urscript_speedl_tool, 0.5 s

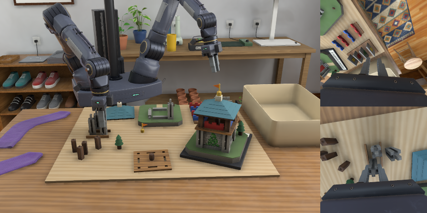R -234 521 1095, 0 100 -1, 2 1 100, 23. L 252 398 1396, 20 97 -16, 62 0 79, 20. Base. Camera 588, -1 38 92, 100 2 0

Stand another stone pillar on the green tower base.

speedl(in_tool([0.001, 0.000, -0.058, 0.00, 0.00, 0.00]), a=5) # right
rq_move(255) # right
speedl(in_tool([-0.018, -0.009, 0.071, -0.09, 0.14, -0.38]), a=5) # left
rq_move(208) # left
set_base([0.000, 0.000, 0.000])
